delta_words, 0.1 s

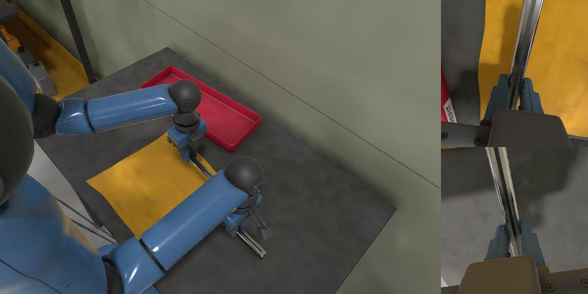R 70 735 340, 1 100 0, 72 -1 69, 19. L -58 735 556, 0 100 -1, -74 0 -68, 18. Base. Camera 821, 3 78 62, 100 -4 0

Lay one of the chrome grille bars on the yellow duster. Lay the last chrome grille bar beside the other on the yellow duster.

R left 8 near 6 cw 1 close 18 L left 28 down 19 near 6 tipaway 0 close 18 B500500500
